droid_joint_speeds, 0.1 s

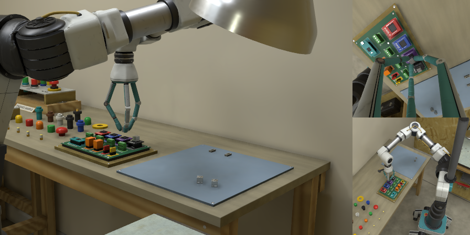R joints 115 35 -114 100 -76 76 -44, 513 -84 65, -1 0 -100, 23 -97 0, 15, tips 0 -13 199, 12 7 199, -13 7 199. Torso joints 281. Base. Camera -681 -869 418, 87 44 -22, 45 -89 2

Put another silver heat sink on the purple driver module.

[-0.02, 0.01, 0.01, 0.02, -0.03, -0.01, 0.03, 1.00, 0.000, 0.000, 0.000, -0.016, -0.002, -0.007, 0.011, -0.006, -0.010, -0.005, 0.000, 0.000, 0.00]
